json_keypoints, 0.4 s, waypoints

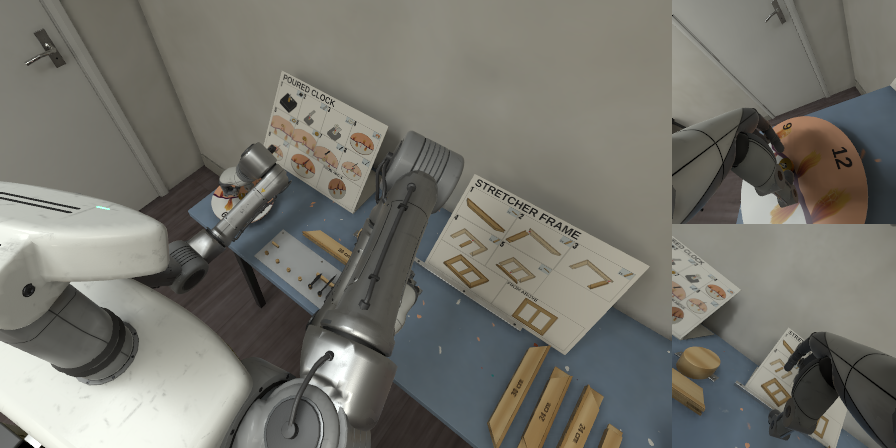R 457 -229 192, 52 -9 -85, 84 -11 53, 41, tips 12 11 130, 16 90 132, 6 47 80, -11 44 72. L 601 358 53, 1 -2 -100, 17 -98 2, 17, tips 16 -27 122, 17 -74 123, 7 -47 80, -11 -44 71. Base. Camera 65 -276 1004, 50 27 -82, 47 -88 -1
{"right": {"points": [394.5, -218.3, 294.5, 430.9, -225.9, 176.3, 482.6, -232.8, 208.6], "thumb": [12.4, 11.0, 130.3], "index": [16.4, 90.5, 131.8], "middle": [6.3, 46.6, 80.5], "ring": [-11.0, 43.6, 71.7]}, "left": {"points": [599.6, 360.2, 172.7, 604.5, 339.8, 53.1, 598.1, 376.2, 52.4], "thumb": [15.8, -27.3, 122.4], "index": [17.4, -74.2, 123.1], "middle": [7.0, -46.9, 80.0], "ring": [-10.9, -43.6, 70.9]}, "base": [0.0, 0.0, 0.000]}

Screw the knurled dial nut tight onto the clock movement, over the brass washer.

{"right": {"points": [395.5, -220.7, 293.5, 431.9, -228.2, 175.3, 483.5, -235.1, 207.5], "thumb": [12.0, 11.0, 130.3], "index": [16.9, 90.4, 131.4], "ring": [-11.0, 43.6, 71.8]}, "left": {"points": [599.4, 352.1, 170.3, 614.4, 342.6, 50.2, 582.9, 361.3, 50.4], "thumb": [16.2, -27.2, 122.5], "index": [17.2, -74.9, 123.0], "middle": [6.9, -46.9, 80.1], "ring": [-10.9, -43.7, 70.5]}, "base": [-0.1, -0.1, 0.000]}
